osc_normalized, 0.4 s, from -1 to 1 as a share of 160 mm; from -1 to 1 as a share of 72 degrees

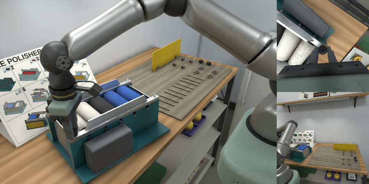R 497 376 973, 0 0 -100, -53 85 0, 26. Base. Camera 36 661 1408, 53 -68 -52, -79 -61 0

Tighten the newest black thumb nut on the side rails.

[0.000, 0.000, 0.000, 0.001, 0.001, -0.643, 1.00, 0.000, 0.000, 0.000]
